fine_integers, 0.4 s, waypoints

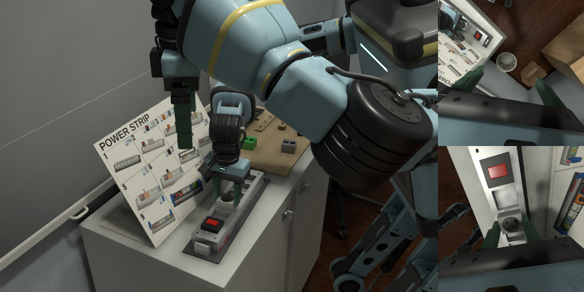R 446 -45 71, 0 0 -100, 90 -43 0, 45. L 509 263 459, 0 0 -100, 0 100 0, 110. Base. Camera 457 838 753, 1 -86 -51, -100 1 -2
44565,-4503,7120,-26537,-16749,-33,4488,50851,26316,45926,-2,31387,-60,11000,0,0,0

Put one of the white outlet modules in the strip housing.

44568,-4491,4895,-26542,-16751,-30,3513,50864,26315,45902,-1,31390,-59,11000,-12,-3,0
